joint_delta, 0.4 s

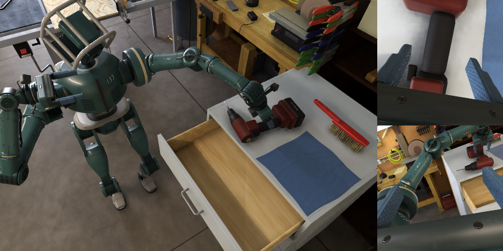R joints 74 37 -5 130 -70 70 24, 268 -82 1375, 14 99 -7, 99 -15 -8, 110. L joints -59 147 37 37 -74 83 71, 600 536 1141, 10 45 -89, 98 -21 0, 76. Torso joints 398. Camera 1069 -119 2012, -54 32 -78, 53 85 -1

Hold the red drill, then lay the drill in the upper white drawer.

R499500500500500500499500 L474489495493502470496500
